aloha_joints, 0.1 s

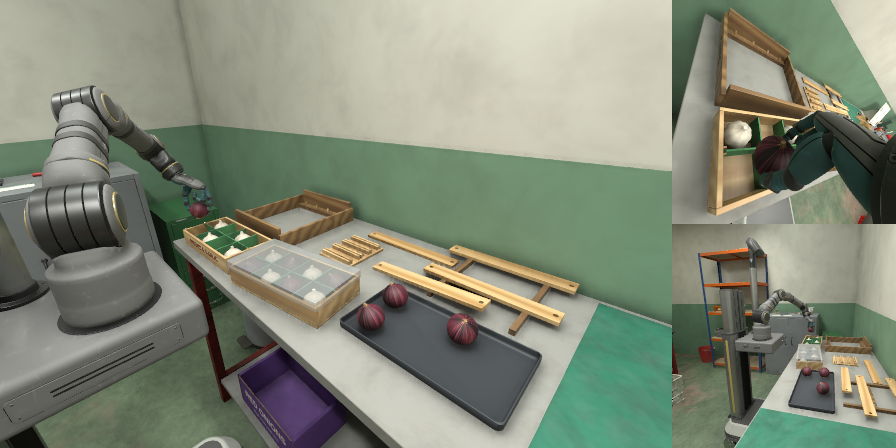R joints -73 50 -14 68 -23 75 115, 361 402 886, -3 2 -100, 72 -69 -3, 33, tips 12 8 104, 13 70 105, 5 37 53. Torso joints 522. Base. Camera 43 -596 1204, 62 69 -38, 73 -68 -4
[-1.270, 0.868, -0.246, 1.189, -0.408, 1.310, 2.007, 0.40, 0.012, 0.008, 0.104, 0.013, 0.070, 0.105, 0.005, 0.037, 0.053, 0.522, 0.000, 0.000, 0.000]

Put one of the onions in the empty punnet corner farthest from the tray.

[-1.281, 0.928, -0.237, 1.163, -0.402, 1.287, 2.038, 0.22, 0.014, 0.023, 0.103, 0.014, 0.055, 0.104, 0.005, 0.037, 0.053, 0.522, 0.000, 0.000, 0.000]
